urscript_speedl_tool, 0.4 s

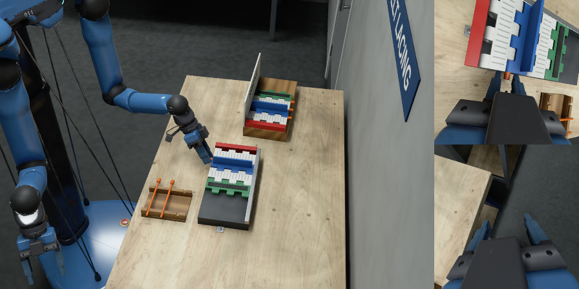R -474 1185 748, 16 87 -47, -94 0 -33, 73. L -41 1252 1269, 45 84 -31, -16 -26 -95, 26. Base. Camera 2150, 0 68 73, 100 1 0

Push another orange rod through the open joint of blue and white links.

speedl(in_tool([0.000, 0.000, 0.000, 0.00, 0.00, 0.00]), a=5) # right
rq_move(56) # right
speedl(in_tool([-0.008, 0.001, -0.013, 0.00, 0.00, 0.00]), a=5) # left
rq_move(186) # left
set_base([0.000, 0.000, 0.000])
